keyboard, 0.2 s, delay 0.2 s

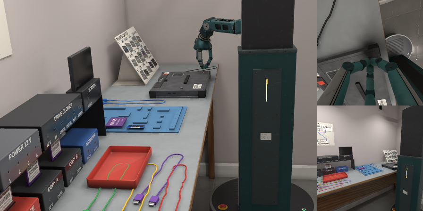R 213 528 2236, 1 100 0, 56 0 -83, 1, tips 0 -9 153, 8 4 153, -8 5 153. Base. Camera 602, -2 31 95, 100 6 0

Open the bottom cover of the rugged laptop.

> r1 x1
